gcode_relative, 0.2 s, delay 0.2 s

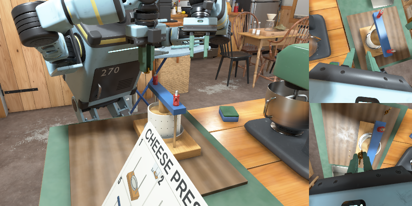R 515 -145 279, -2 0 -100, -5 100 0, 15. L 535 62 289, 35 -36 -86, -73 -68 -1, 34. Base. Camera 1060 -555 476, -71 57 -42, 63 78 0

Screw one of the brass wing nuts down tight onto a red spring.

T1 G91 G1 X39.7 Y8.1 Z-3.7 A-0.1 B-0.1 C4.1 S0.4
